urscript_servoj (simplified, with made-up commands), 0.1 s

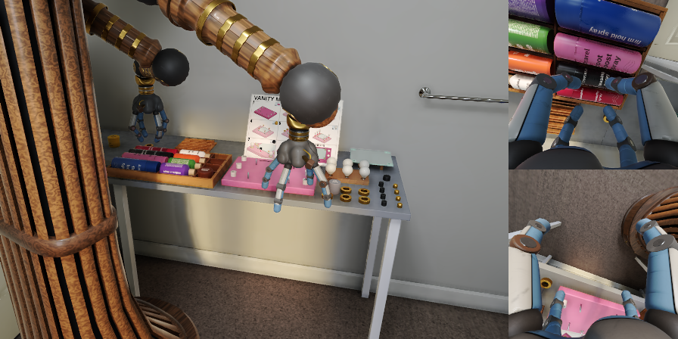R joints 98 66 -122 120 53 -77 -57, 410 -458 95, 0 0 -100, 0 100 0, 195, tips 0 -110 179, 109 0 179, 0 109 179, -109 0 179. L joints -64 60 116 120 -51 -85 -76, 491 264 117, 0 0 -100, -98 22 0, 69, tips 0 44 178, 44 0 179, 0 -44 179, -44 0 179. Torso joints 500. Base. Camera -580 -943 653, 77 50 -40, 55 -84 2
right: servoj([1.7164, 1.1594, -2.1365, 2.0906, 0.9167, -1.3407, -0.9972])
right: rq_move(0)
right: set_thumb([0.000, -0.110, 0.179])
right: set_index([0.109, 0.000, 0.179])
right: set_middle([0.000, 0.109, 0.179])
right: set_ring([-0.109, 0.000, 0.179])
left: servoj([-1.1248, 1.0510, 2.0200, 2.0865, -0.8960, -1.4903, -1.3293])
left: rq_move(166)
left: set_thumb([0.000, 0.044, 0.178])
left: set_index([0.044, 0.000, 0.179])
left: set_middle([0.000, -0.044, 0.179])
left: set_ring([-0.044, 0.000, 0.179])
set_torso([0.500])
set_base([0.000, 0.000, 0.0000])

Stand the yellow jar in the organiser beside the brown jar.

left: servoj([-1.0045, 1.0086, 1.9814, 2.0600, -0.8822, -1.5221, -1.3741])
left: set_index([0.045, 0.000, 0.179])
set_base([0.000, 0.000, 0.0002])
